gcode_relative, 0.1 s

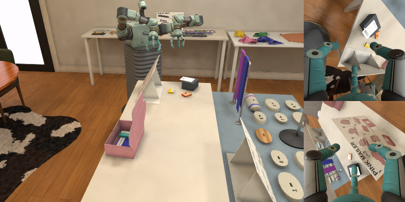R 484 -97 349, 62 -30 -72, -65 31 -69, 80, tips 0 -48 147, 41 24 146, -41 24 147. L 420 183 310, 36 -10 -93, 88 38 30, 86, tips 0 51 147, 44 -26 147, -44 -25 147. Base. Camera 2265 -954 942, -79 37 -48, 43 90 -2

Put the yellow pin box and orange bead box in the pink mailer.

T1 G91 G1 X0.4 Y0.2 Z-0.1 A0.0 B0.0 C0.0 S80.5
T2 G91 G1 X0.3 Y0.3 Z-0.1 A0.0 B0.0 C0.0 S86.4
M100 (base) 2.0 7.5 -0.3
